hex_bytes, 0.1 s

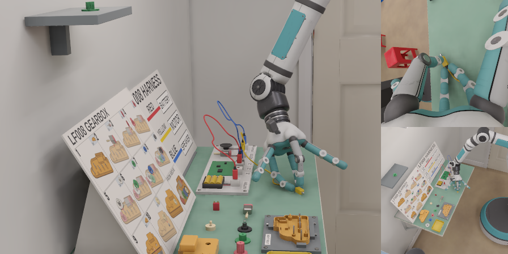R 233 499 1418, 20 78 -60, -25 63 74, 17, tips 0 -16 147, 113 -37 129, 10 13 147, -10 14 147, -112 -36 130. Camera 521, -1 24 97, 100 4 0

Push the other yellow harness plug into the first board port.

800800800800800800F2380081A8008008008007FF7EB7F680E7ED802800800800
